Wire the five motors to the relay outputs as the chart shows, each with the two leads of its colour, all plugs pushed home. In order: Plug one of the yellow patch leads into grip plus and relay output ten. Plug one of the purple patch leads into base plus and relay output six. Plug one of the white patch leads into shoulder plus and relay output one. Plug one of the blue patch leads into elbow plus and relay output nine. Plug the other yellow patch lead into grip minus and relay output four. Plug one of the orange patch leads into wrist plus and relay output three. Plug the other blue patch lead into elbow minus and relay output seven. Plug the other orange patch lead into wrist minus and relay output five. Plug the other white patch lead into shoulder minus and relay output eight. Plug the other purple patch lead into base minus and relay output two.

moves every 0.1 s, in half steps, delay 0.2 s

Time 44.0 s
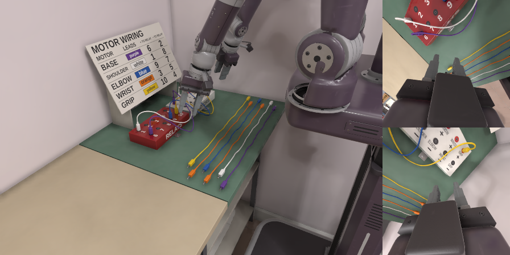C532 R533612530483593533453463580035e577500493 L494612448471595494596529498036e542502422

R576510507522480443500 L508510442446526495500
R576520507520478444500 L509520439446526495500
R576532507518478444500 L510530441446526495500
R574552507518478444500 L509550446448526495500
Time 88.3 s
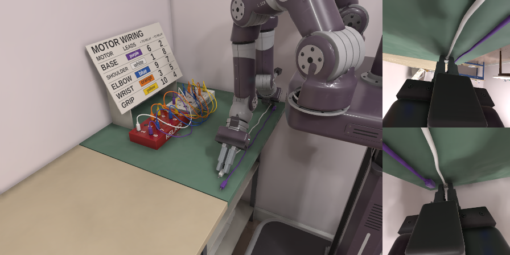C532 R588642521537570561414501551011e567532486 L519641410464571439586500449011e540532446

R476400492493510518500 L489400520518488501500
R454390484487520529500 L484394535533480502500
R435404479480526538500 L476408549543474502500
R421424478479530544500 L468426559549470503500
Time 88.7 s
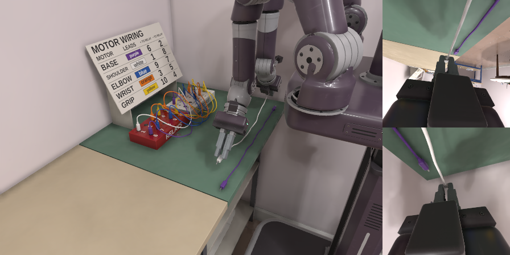C532 R582625520531578555418493557011e574511485 L517624414467578447589507455011e541510438

R413442481478530547500 L463444566549470503500
R407450482478530547500 L462452572551470503500
R403460483478528549500 L460460574552472505500
R401468481476528549500 L456468575554472505500
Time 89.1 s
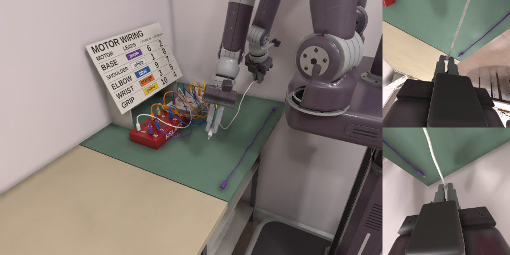C532 R565612516513592538437479574011e583495485 L510612427474592471596521480011e542494425

R401478483476528549500 L454480573554472505500
R398486488478528549500 L452488574553472503500
R397492490478528549500 L450492572551472503500
R395494492479528551500 L446494573552472505500
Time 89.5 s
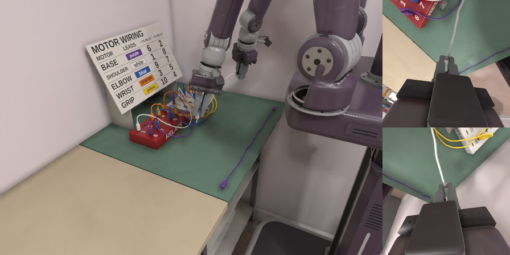C532 R544607513488597523462474589011e584491487 L500607443474597501596525509011e540490420

R398494496479528551500 L446496571554472505500
R398494498479528551500 L444494571556472504500
R399494502479528551500 L439494566554472505500
R401496505479528551500 L438498562552470505500
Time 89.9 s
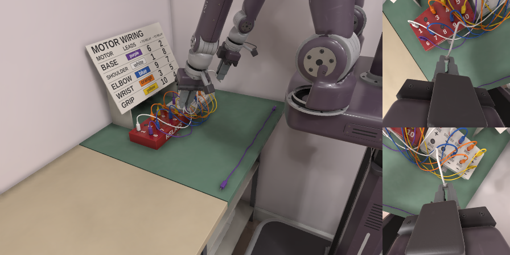C532 R522607512459590515490480597011e579495490 L488606458468590531591519538011e534494420

R404500509479528551500 L435502558554470505500
R411508512480528548500 L438510554550474505500
R441530509486520533500 L459532534535482504500
R474548505493510518500 L484548515517492503500
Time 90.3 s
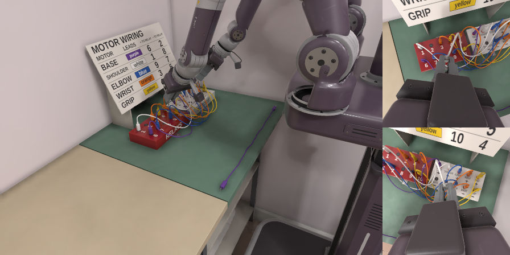C532 R502608514434574513515495599011e572504493 L475607471458574553580503560011e526503422

R496536501 L498536502506498501500
R502512500
hold
hold
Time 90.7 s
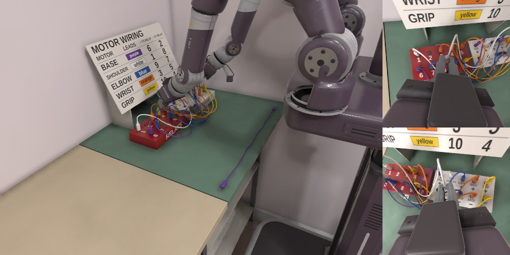C532 R498615515430570514520500598011e568512495 L472614473455569557578499563011e522510424

hold
hold
L502500500
hold
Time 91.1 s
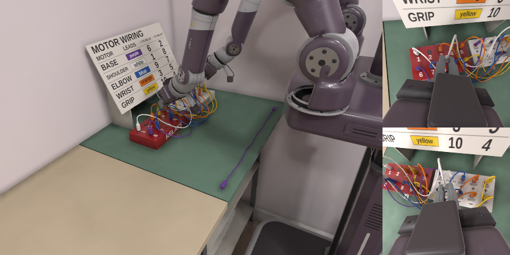C532 R498615515430570514520500598011e568512495 L472614473455569557578499563011e522511424

R502500498 L504502499
R502526498500500502500 L502528500
R502556498500498502500 L502556500
R502562500 L500562498500498502500
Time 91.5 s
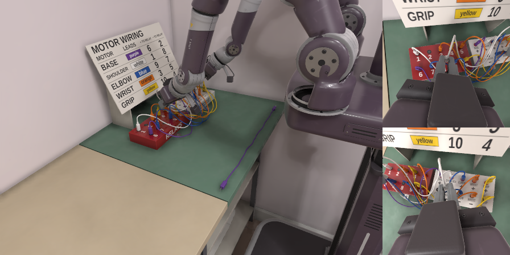C532 R499617515429569514519500598011e567513495 L473616473455569557578499563011e521513425

R502550500 L502550498
R504532499 L504532497
R504522499 L506522497500500500500
R502520500 L504520499
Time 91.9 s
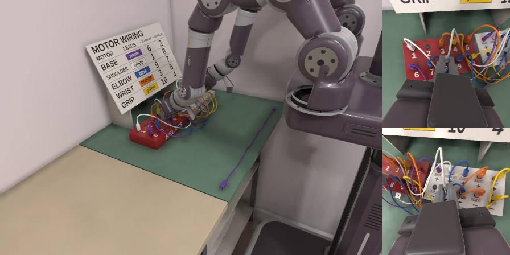C532 R498628515429569514519500598011e563523497 L472627473454569556577500563011e518522427

R500526500 L502526500
R500528498 L502528500
R500528498 L500528502
L500526502
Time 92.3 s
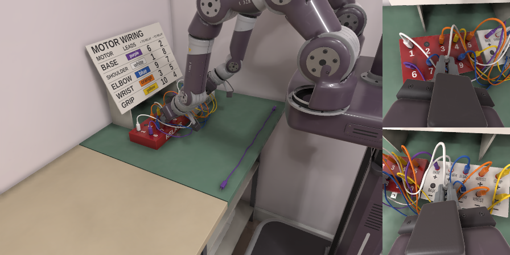C532 R498631515428568514519499598011e562527497 L472630473453567557577500563011e517526428

hold
R500510498 L502512500
R502504498 L502504500
R502502498 L502502500
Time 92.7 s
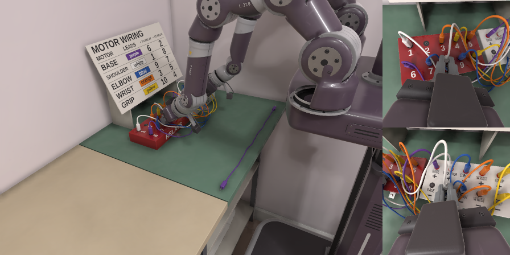C532 R498632515428568515519499598011e562527497 L472631473453567557577500563011e517527428

hold
hold
R502502498500500500511 L502502500500500498511
hold
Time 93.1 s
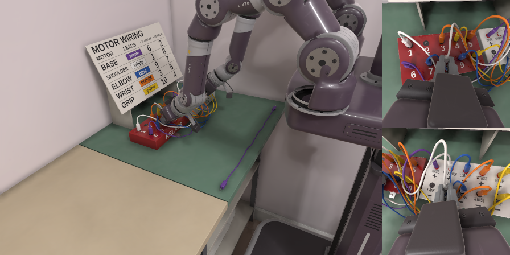C532 R498632515429569514519499598011e562527497 L472631473454568557577500563011e517526428

hold
L502500498
hold
hold
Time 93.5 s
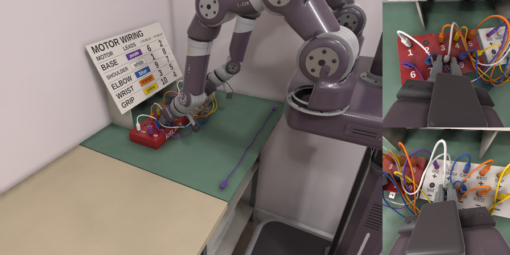C532 R498632515429568515519499598012e562527497 L472632473455569557577499563021e517526428

hold
hold
R514490498 L509486492
R533462494e537464491 L522460476
R562434485501496492500 L542436452492504499500e546434459
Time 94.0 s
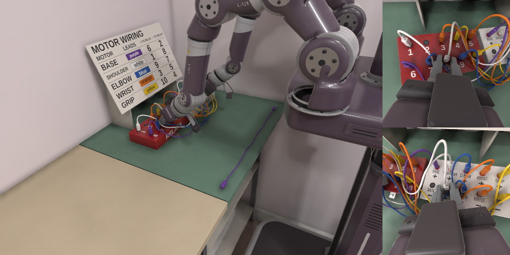C532 R498632515428568514519499598022e562526497 L472632473455569556577499563022e517525428

R595422473506488479500 L567424431477512498500
R610430466514480463500 L579432421462522495500
R604452469516474454500 L576452424452526492500
R593470473518470450500 L565468430448530491500
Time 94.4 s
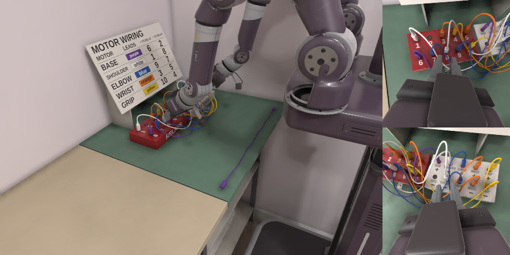C532 R513619511435575513514495599022e575508493 L483619462458575551581505559022e528507419

R588480478517470448500 L559480435446530491500
R588484480517468448503 L555486433446532493503
R591490484519468448500e547486467 L554490429446532493500e522482496
R588494490521470449505e520488476 L552494428446530493508e534486498
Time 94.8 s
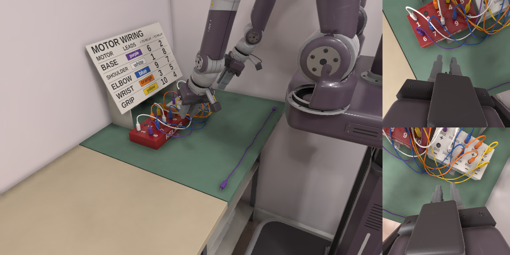C532 R532613506461591512488482598022e585497486 L496613447471592528591518536022e538496415

R584496495521470449500e491482485 L544496427446530495500e534496496
R583498499521470449504e481484487 L542500429446532493512e527502501
R584500501521468449500 L538500426446532495500
R584504503522468451504 L535502425447532497516
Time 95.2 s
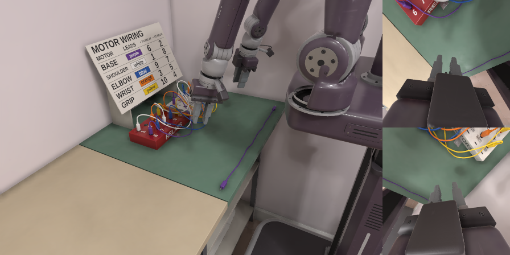C532 R550612504491598520459478589034e587494482 L506612432478597498597522507022e544494414

R584504505524468451500 L535502423445532498500
R587510507524468453500 L535510421445532498500
R587520509526468453500 L533520421447532499500
R583540510526468453500 L531538421447532499500
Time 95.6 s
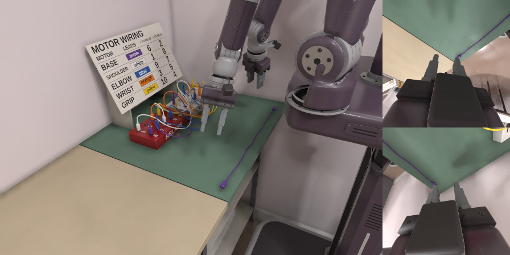C532 R567613505517592536434483573038e584496478 L513612417476591468596517477038e547497417

R575564509524470455500 L528562428449530501500
R560580508520476464503 L520578444458524501503
R535582504513486479500 L512578467476514502500
R512562500 L506560487492506501500
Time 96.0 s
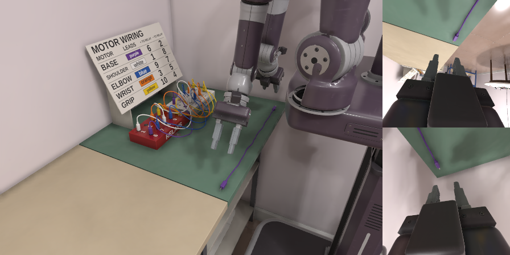C532 R584623507534575557416497554039e573514473 L519622401466575443588503453038e545514428

R504530497500498500500 L504530497
L504508499
R502500498
hold
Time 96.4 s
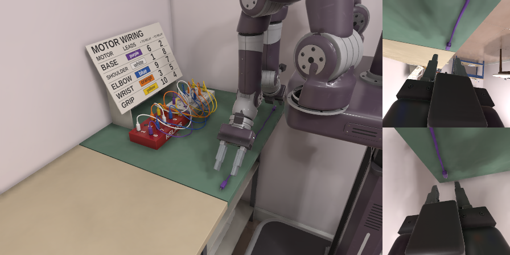C532 R587633507537570561414501551041e569523471 L520633398464570439586500449041e544523431

hold
hold
hold
R502498500
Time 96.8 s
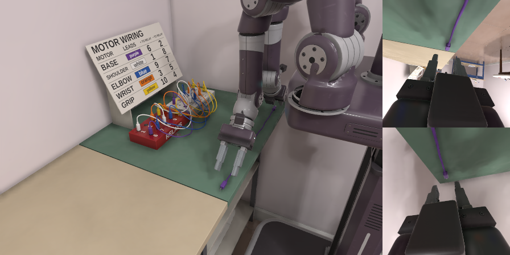C532 R587633507536571561414501551041e569523471 L520633398463571440586501449041e544523431

hold
R503504504500500502477 L500504498500500500477
R504518511 L497516494
R507530515 L496526491e480528514
R506532511 L498532490
R503530506 L499530496
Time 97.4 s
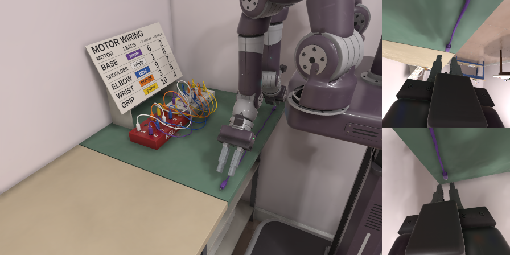C532 R587636508536571561414500551018e569526473 L519635398464571439586501449018e542526432

R502524502 L500526498
R502518498 L502518498
hold
hold
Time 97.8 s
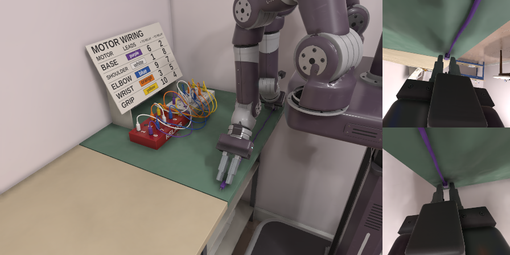C532 R588642510536571561414500551018e568532474 L519641397464571439586500449018e540531433

L502500500500500498500
R502504498498502502482 L502500500500500498482
hold
R498504500500500502500
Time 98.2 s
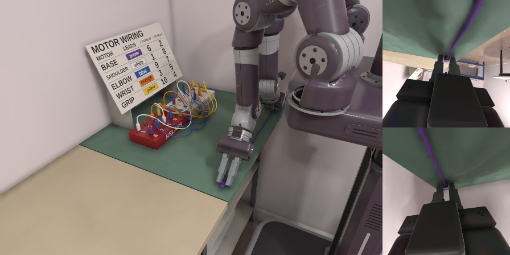C532 R588642510536570561414500551017e568532474 L519641397464571439586500449017e540532433

hold
hold
hold
R498468500498500502500 L498464502502500502500
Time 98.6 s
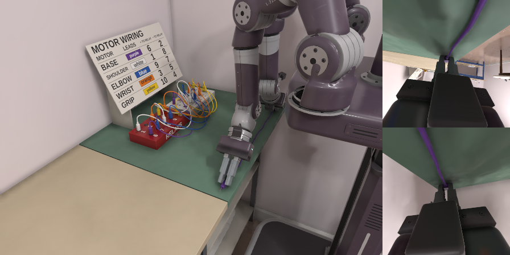C532 R588642509536570561414500551011e567532473 L519642397464571439586500449011e540532433

R492428499497502505500 L493426507507498503500
R476400492490510514500 L478400526521492506500
R457396485486520525500 L460398548539484511500
R438408483482526534500 L443410567549480514500
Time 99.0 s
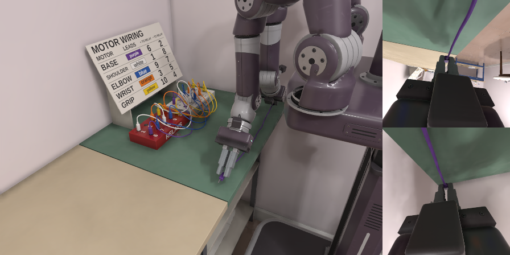C532 R585630509534574558415497553011e572518474 L517630400464575444587505451011e542517428

R428430482480528536500e530442511 L434430575553480515500e511418445
R418444484478530538500 L430444584557482512500
R410450484477530543500 L428452588559482510500
R406458484477530545500 L429460590560482508500
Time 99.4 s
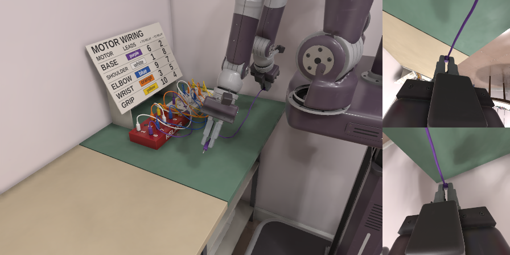C532 R570615505523588541430485570011e581499478 L504614415462588470591529470011e544499416

R402466485478530547500 L429464592560484506500
R394478486478530549500 L429474592560484504500
R388486489478532549500 L429484592561484499500
R387492494478532549500 L431490590559486498500
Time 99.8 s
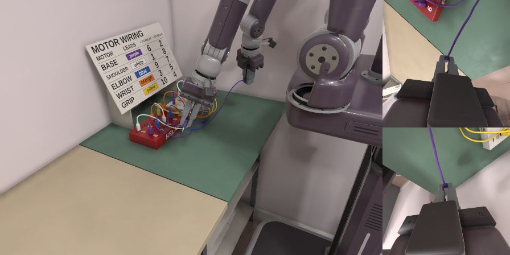C532 R549608502499597524454478586011e585492480 L489608434461592503592539497011e542495412

R384492496479532553500 L430492588558484496500
R386494500481530552500 L431494581555484492500
R387494504481530554500 L434494577553482491500
R390496509481530554500 L436494572551482489500
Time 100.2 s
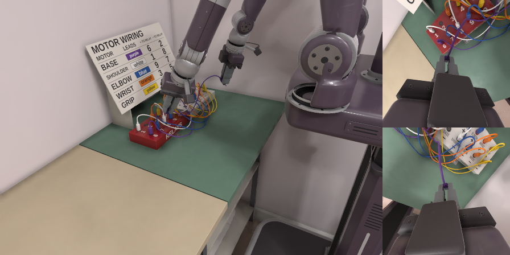C532 R525607501470594514482480596011e581495483 L475607452462586534592531522011e531499414

R392496511481530554500 L437496568549480487500
R395500515481530554500e458548516 L436500562546480484500e468526506
R404508517483528552500e454556516 L441508555540480483500e451556511
R435532514488518537500 L458530538528486487500e455556512
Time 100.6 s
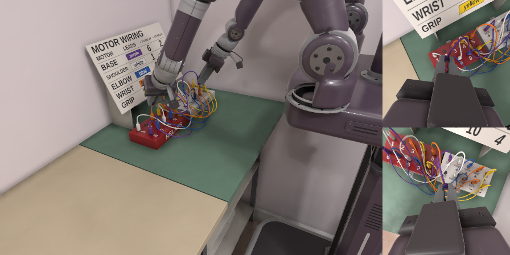C532 R502607504441580512510492599011e575503486 L461607466464575556590511543011e519507416

R471548507493508519500 L481548518515492495500
R494536501 L497534505
L504510499
hold
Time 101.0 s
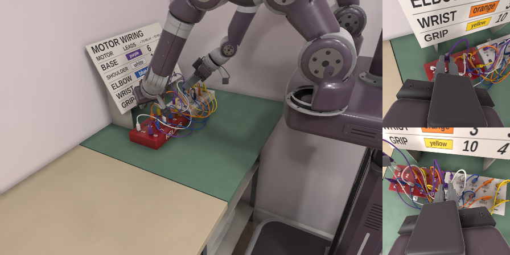C532 R493615506429569514519500598011e568514488 L455614471464569563587500550011e512517418

R504500499
hold
hold
L500500502
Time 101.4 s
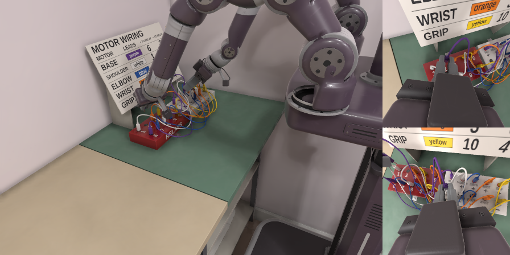C532 R493615506429569514519500598011e568514488 L455614471464569563587500550011e512517418

R502500500
hold
R502498500
hold
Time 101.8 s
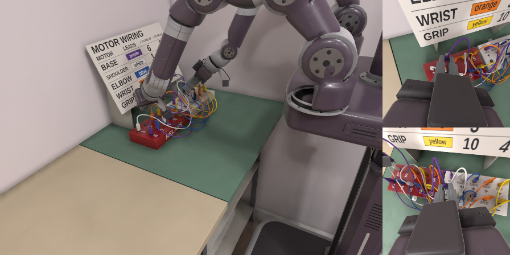C532 R493615506429569514519500598011e568515488 L455614471464569563587500550011e512517418

hold
R504530499 L504528497
R504558499502502500500 L504558497502500500500
R502564500 L502564498
R502548498 L502548498
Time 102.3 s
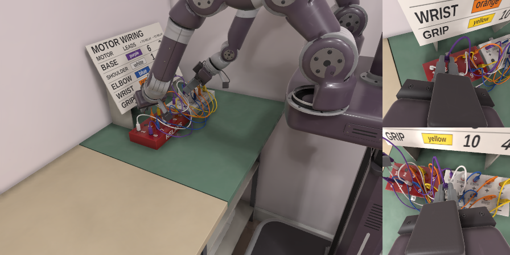C532 R493621506429569514520500598011e566519489 L455620471464569563587500550011e511522419

R504532497 L504532497500498500500
R504522499 L504522497
R502520500 L504522499
R500526500 L502526502
